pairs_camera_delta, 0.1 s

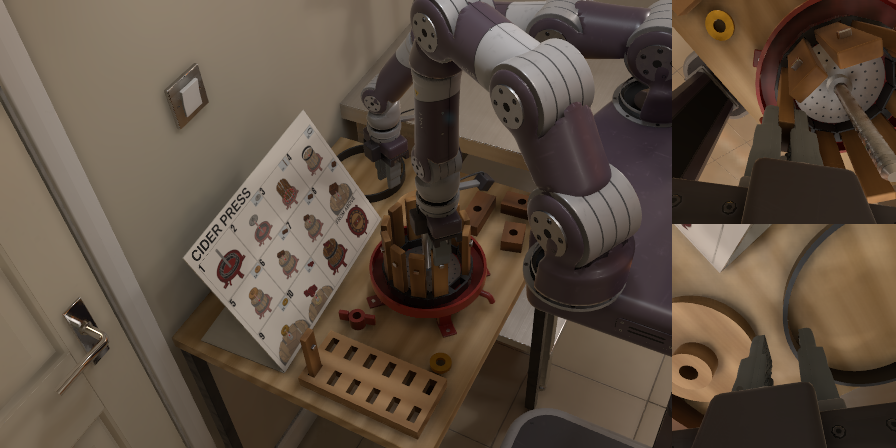R 115 -102 1694, 11 69 71, -56 -55 62, 25. L 182 52 1366, 12 69 72, -25 -68 69, 11. Base. Camera 1219, -12 -69 -72

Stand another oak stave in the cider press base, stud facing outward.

R: position x=+0 y=+0 z=+0 | L: position x=+0 y=+3 z=+3 rotation rx=+0.0 ry=-0.1 rz=+0.0 grip=-11 | base forward=+0 left=+0 turn_left=+0.0
